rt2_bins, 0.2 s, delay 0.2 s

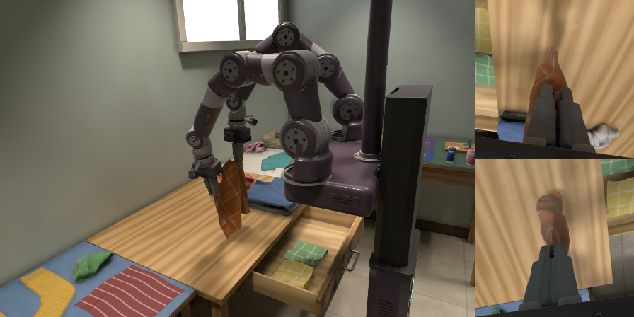R 421 -33 1093, 1 3 -100, -100 5 -1, 3. L 435 117 1021, 1 -24 -97, 100 0 1, 8. Base. Camera -225 917 1485, 53 -78 -32, -84 -54 -7

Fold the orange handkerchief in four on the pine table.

0 127 133 124 126 129 131 255 125 138 137 147 128 128 243 128 128 128
